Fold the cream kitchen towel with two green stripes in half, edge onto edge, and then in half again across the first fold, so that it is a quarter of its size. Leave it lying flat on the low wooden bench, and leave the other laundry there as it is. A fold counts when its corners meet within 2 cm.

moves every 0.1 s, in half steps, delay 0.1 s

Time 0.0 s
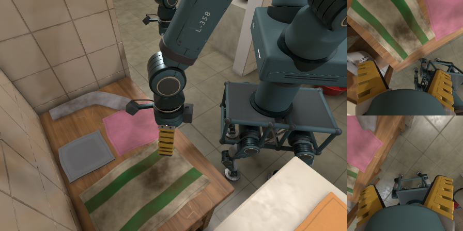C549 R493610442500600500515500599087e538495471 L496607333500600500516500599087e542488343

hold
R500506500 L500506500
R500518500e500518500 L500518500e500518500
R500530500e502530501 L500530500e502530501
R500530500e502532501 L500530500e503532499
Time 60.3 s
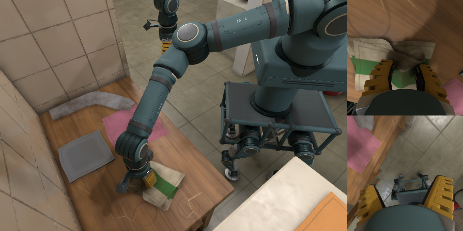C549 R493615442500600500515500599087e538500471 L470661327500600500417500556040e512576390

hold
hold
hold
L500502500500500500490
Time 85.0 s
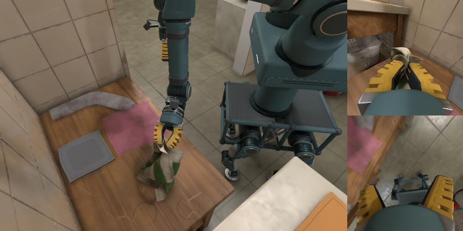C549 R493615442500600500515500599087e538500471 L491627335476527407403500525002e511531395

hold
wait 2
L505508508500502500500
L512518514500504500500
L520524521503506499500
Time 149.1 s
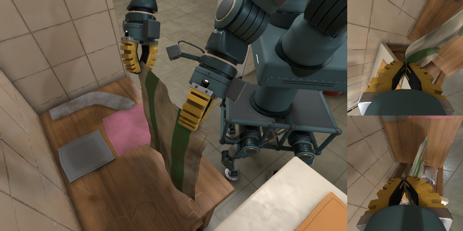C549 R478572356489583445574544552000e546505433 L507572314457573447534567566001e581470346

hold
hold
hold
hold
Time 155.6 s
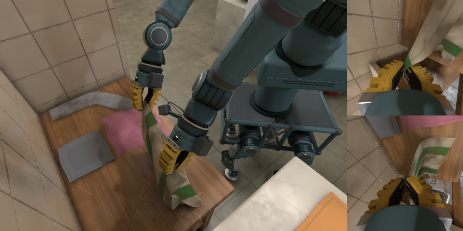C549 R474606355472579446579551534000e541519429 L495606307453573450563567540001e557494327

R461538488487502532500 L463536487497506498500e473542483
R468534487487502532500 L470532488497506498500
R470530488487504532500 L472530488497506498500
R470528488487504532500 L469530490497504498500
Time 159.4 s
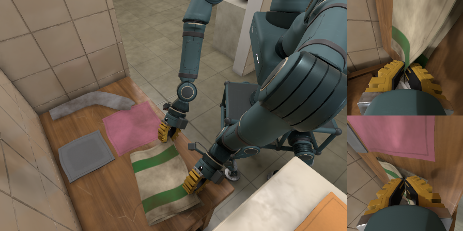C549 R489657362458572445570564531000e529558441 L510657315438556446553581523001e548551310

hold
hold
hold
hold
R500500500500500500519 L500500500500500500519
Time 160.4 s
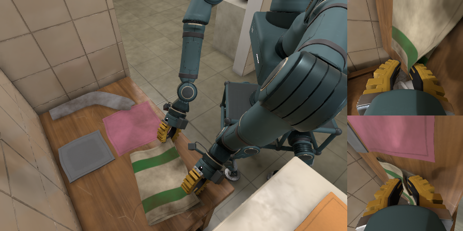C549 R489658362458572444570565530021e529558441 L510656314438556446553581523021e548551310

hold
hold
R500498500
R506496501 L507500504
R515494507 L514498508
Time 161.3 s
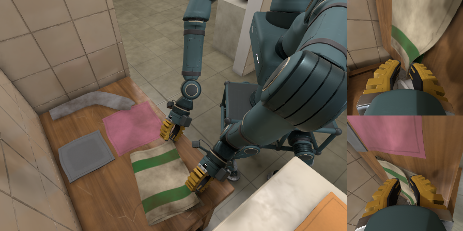C549 R494656364458572444570565530021e528554444 L514655317438557446554581523021e549550309

R535472519504502498500 L533474518506502494500
R537466520505504496512 L535468519508504491500e516460493
R533466518508504495500 L531468519508504491500
R528474515 L525474513507504493500
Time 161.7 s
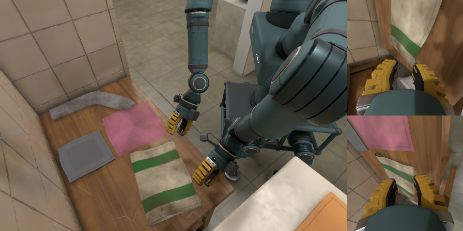C549 R500651368458574447571563531037e527547444 L521650320439561449557578525032e550544308

R515484509504502498500 L514486508
R507494504 L505494503501502498503
hold
hold
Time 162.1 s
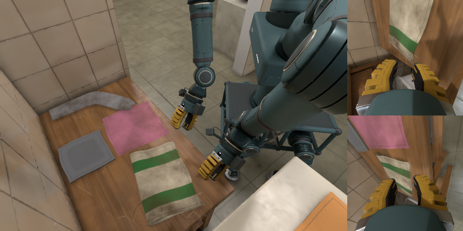C549 R504647370459576450573561531037e528541444 L524647322440565452561575526032e552539308

hold
hold
hold
R500496507503498499500 L498496503506492501500
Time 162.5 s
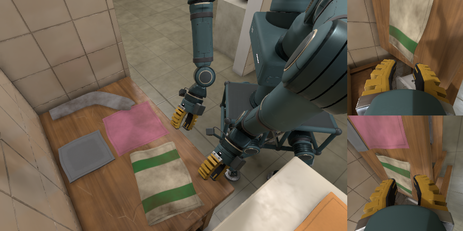C549 R504647370459576450573560531037e528541444 L524647322440565453561575526037e552539308

R502492515504496498503 L494492506513484501500
R505486526505494496500 L491484511524474503500
R506482536506492494507 L487480513532464505503e516466496
R505476538508490495500 L486478515538456507500e522466495
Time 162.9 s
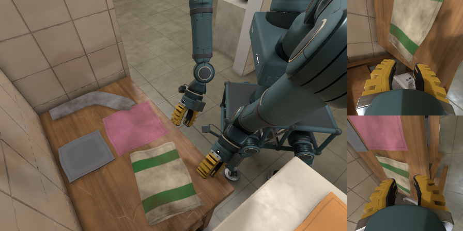C549 R505644375463579451573557536040e528536446 L522644324447571453553571547037e554534308

R507476539509490494507 L487478513538454507506e521464496
R507476539509490494500 L486478515541456506500e523462497
R506478541507492493500 L486478515541456506500
R508478537507492493500 L486476515540456508500
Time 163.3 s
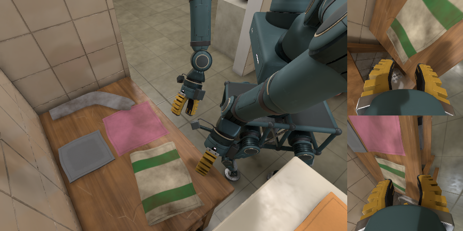C549 R506640382469582453573553544049e528529449 L520640326457580458533557575045e557529307

R507478539509490494505 L486478515540454508503
R507478539509490494500 L486478515539456505500e524472498
R507478539509490494500 L484478514539454505500
R508480540510488495500 L483480513538454507500
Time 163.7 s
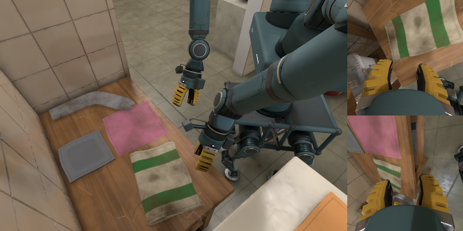C549 R508635391477587456572546552055e530519454 L517635330466589471498530595049e563521307

R507480542509484496505 L480484514536452506504
R508480545511480497500 L477488514534452502500
R510480548514476497500 L474488512532450501500e504496500
R512482545515472498500 L472492511529450502500
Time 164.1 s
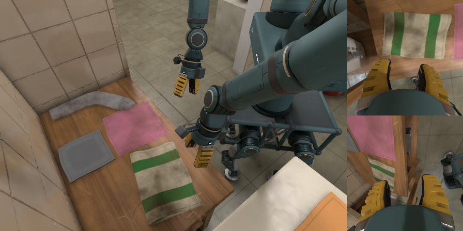C549 R510630401484590460565540565062e533511456 L512632333472594483463506593055e564518308

R513484548514470499500 L470498507529446499504
R513486548516466500500 L464502509524446496500
R515488549515462502503 L465504507522446495500e483516501
R517488545517460503500 L464506506521446492500e482526498
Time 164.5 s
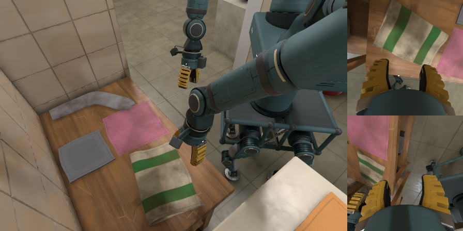C549 R513627410493594468547532583062e537505457 L505632335479597491431492572060e561520308

R516488547517460503504 L465508504521444492504e483530497
R515490544517458503500 L464510506520444491500e482528498
R514490546517460503500 L465510504520446491500e481532500
R515490544518460504500 L462510505520446491500e485534498
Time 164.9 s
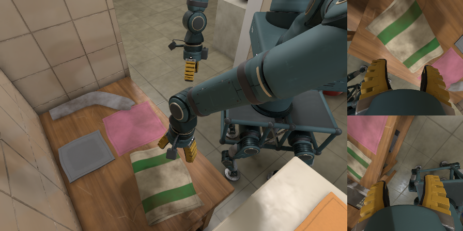C549 R516625420498597478519522596067e540500457 L498634336488599499408489537066e557526308

R515490544517460503500 L463508503521444492504
R514490546517458503500 L462510505521442492500
R515490549518458502503 L462510505520444491500
R516490547518458504500 L462510505520446491500
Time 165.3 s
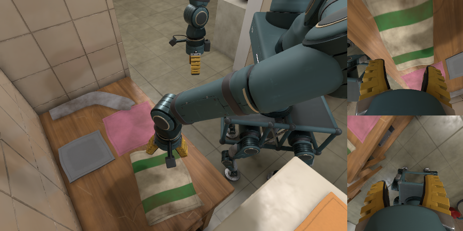C549 R519623429501599488494512599067e542497455 L491635337492599508400492501071e555532308

R515490544517462503500 L465508504519452493503
R513492536512470503500 L472508504516460493500
R508494526509480501500 L480506502509474496500
R504496512506488501500 L488502500504486498500
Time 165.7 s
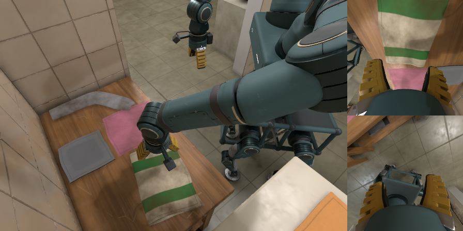C549 R522621437500600498470502595071e546493453 L484637337494598518405500469075e552538308

hold
hold
hold
Le499494502
Le488476512
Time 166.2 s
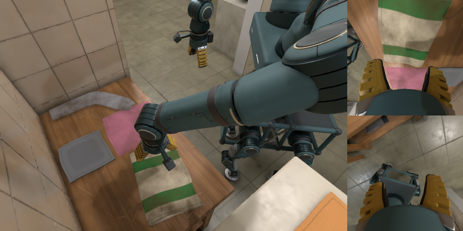C549 R522621438500600500466500594071e547492452 L483637337494598519406500466075e551539308

Le478464521
Le475460525
Le474464527
R500500500 Le479470522
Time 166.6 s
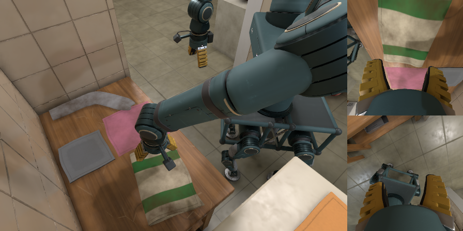C549 R522621438500600500466500594071e547492452 L483637338494598518406500466075e548534312

hold
hold
hold
L504516493496500500500
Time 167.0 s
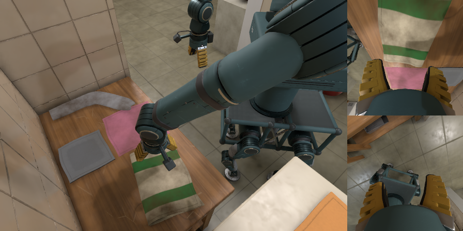C549 R522621438500600500466500594071e547492452 L483637337494598518406500466075e545530315

L507534485490500497500
L511558474485500493500
L514574469479498492500
L514578469479498492500
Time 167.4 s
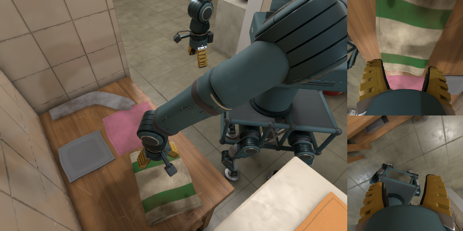C549 R522621438500600500466500594071e547492452 L485645333497599511406501466075e543533316

L511572474483500494500
L508562484
L504548493496500500500
L501540498
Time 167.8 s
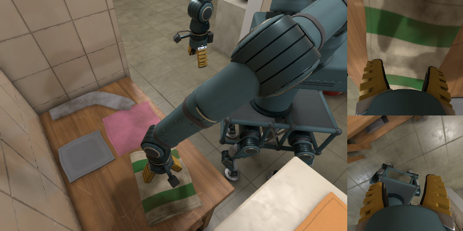C549 R522621438500600500466500594071e547492452 L487661329500600501406500465075e536544320

L500534500
L500520500
hold
hold
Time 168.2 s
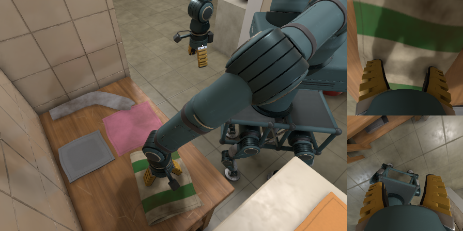C549 R522621438500600500466500594071e547492452 L487665329500600500406500465075e536547320

hold
hold
L509506501500514500500
L519506500500528500500
L526504500500538500500
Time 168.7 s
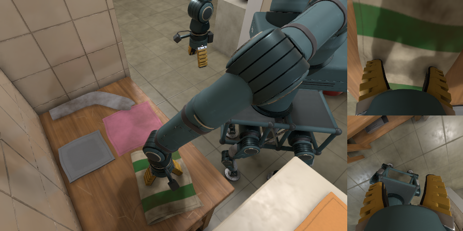C549 R522621438500600500466500594071e547492452 L488665329500600500404500471075e536547320

L528506501500542500500
L527506502500544500500
L526504504500546500500e505492496
L524504507500546500500
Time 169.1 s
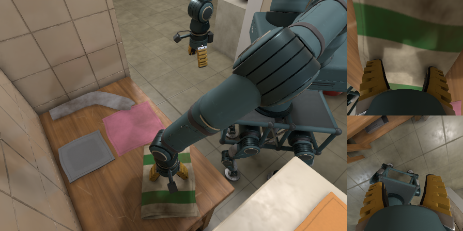C549 R522621438500600500466500594071e547492452 L493665329500600500400500499075e538546318

L521506508500546500500
L517506510500546500500
L517504510500546500500
L517504510502546501500
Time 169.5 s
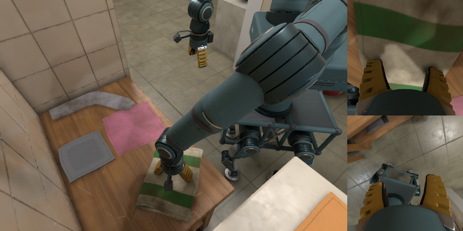C549 R522621438500600500466500594071e547492452 L496665331500600500405500531075e539544318

L517506510502546501500
L517506510500546500500
L517506510500546500500
L518504509502546501500
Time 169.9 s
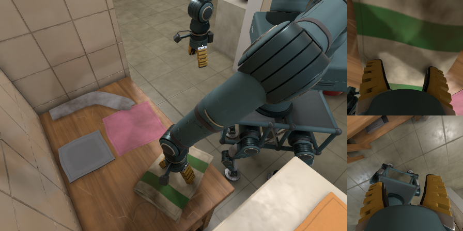C549 R522621438500600500466500594071e547492452 L500665333500600500422500562075e539543317

L518504509502546501500
L516506508500542500500
L514506508500536500500
L509504505502522501500
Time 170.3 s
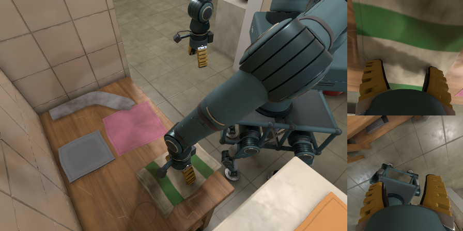C549 R522621438500600500466500594071e547492452 L502665335500600499443501582075e540542317

hold
hold
hold
L504490500
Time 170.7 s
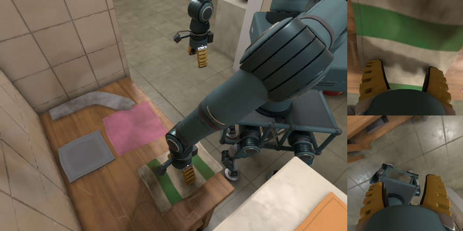C549 R522621438500600500466500594071e547492452 L503665335500600500446500584075e540542317

L506474501501498498497
L509454505500482500500
L514446508500464500500
L517456510500448500500
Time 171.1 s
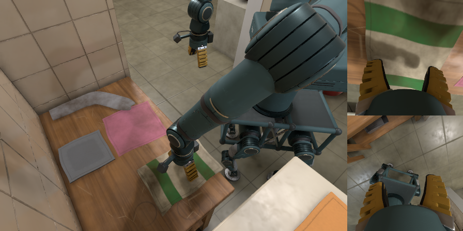C549 R522621438500600500466500594071e547492452 L504658336500600500439500579074e541537317

L518472509500438500500
L516484508500432500500
L515488507500432500500
L515492507500434500500e505490499
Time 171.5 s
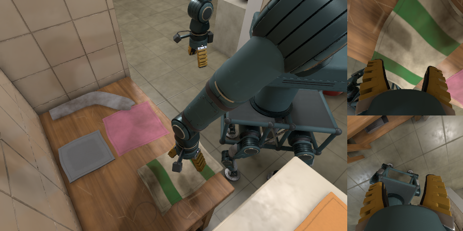C549 R522621438500600500466500594071e547492452 L508652338500600500408500540073e542528318

L515492507500434500497
L516492508502432501500
L515490509501432503500
L520490510499432506500
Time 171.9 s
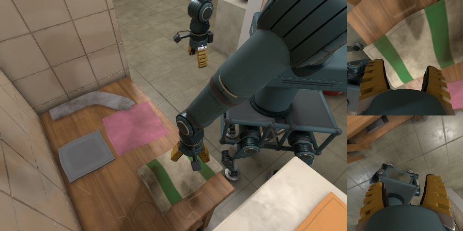C549 R522621438500600500466500594071e547492452 L511650340499600500400499494071e543526318

L523490512497434510500e519492488
L527490517493440515500e541512464
R500500500 L530492516490446520500e552528452
L534494521486460527500e561548446
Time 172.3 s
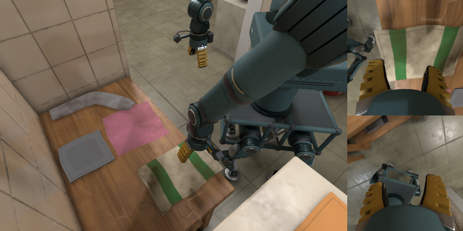C549 R522621438500600500466500594071e547492452 L516648342492600495410491457071e547526315

L537496525479478534500e572578439
L537498527474490543500e568598446
L539506528467496550500e548622464
L541516532462498554500e528646484
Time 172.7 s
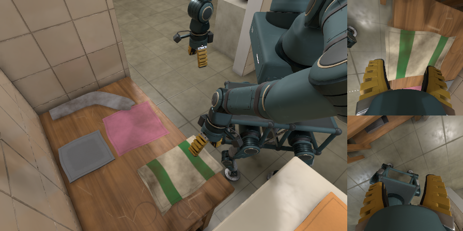C549 R522621438500600500466500594071e547492452 L524648347469593478424462447071e560539304

L544528536460500558500e522672502
L543538533462500554500e525676517
L537534527470500542500e519640526
L528526519477500530500
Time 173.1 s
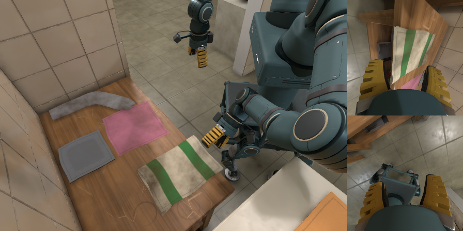C549 R522621438500600500466500594071e547492452 L533654354437564456448423463071e567577304

L513514510486502515500
hold
hold
L503502499
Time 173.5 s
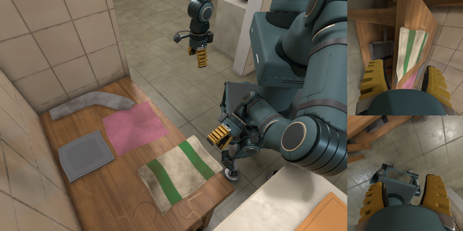C549 R522621438500600500466500594071e547492452 L535656355432556453454417468071e567583307

hold
Le470488507
Le439478519
Le420472531
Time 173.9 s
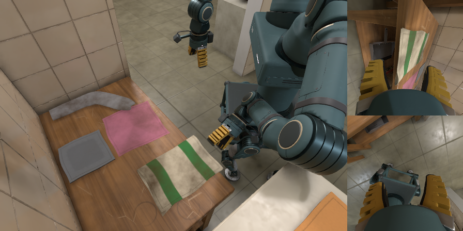C549 R522621438500600500466500594071e547492452 L535656355432557453453418468071e561581308

Le424472533
Le426472537
Le427474542
Le432476545
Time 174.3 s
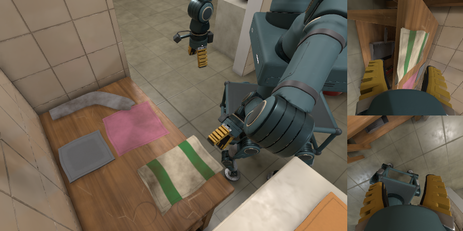C549 R522621438500600500466500594071e547492452 L535656355432557453453418468071e549577314

Le435478549
Le439480550
hold
Le486494512
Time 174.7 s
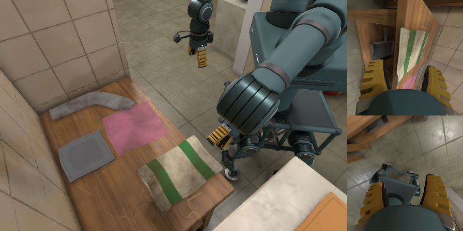C549 R522621438500600500466500594071e547492452 L535656355432557453453418468071e536572324

hold
hold
hold
L495510501
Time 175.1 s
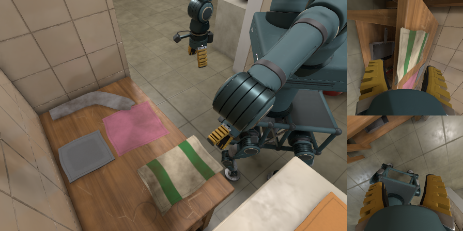C549 R522621438500600500466500594071e547492452 L535656355433557453453418468071e534571326

L489522503
L484536504
L482542506
L477538500
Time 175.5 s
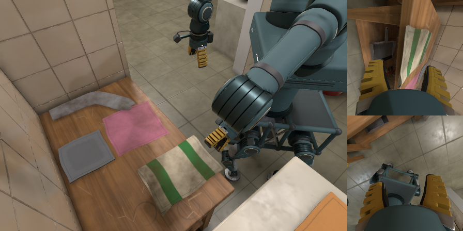C549 R522621438500600500466500594071e547492452 L532662356433557453453418468071e534575327

L474530493
L475514487
L480502488502500501464
L486494492
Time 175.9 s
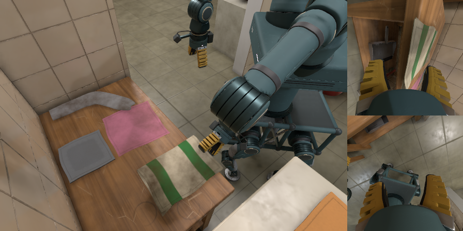C549 R522621438500600500466500594071e547492452 L528666354432557453453418468071e533576328

L495494497500500500460
L498494499500500500460
L500494500500500500460
L501496498500500500460
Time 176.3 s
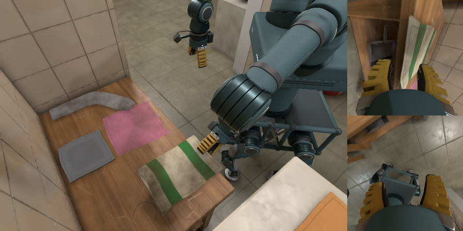C549 R522621438500600500466500594071e547492452 L526665353432556453454417467039e533574327

L500498500500500500468
L500500500
hold
hold
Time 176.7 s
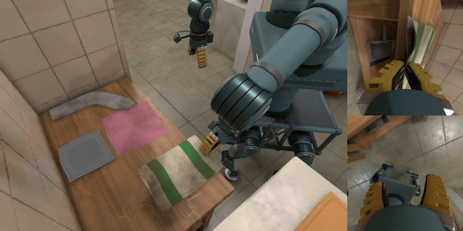C549 R522621438500600500466500594071e547492452 L526664353432556453454417468002e533573327

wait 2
L497496498506500490500
L495488497514500478500
L493478493521500469500
L491474492527500463500
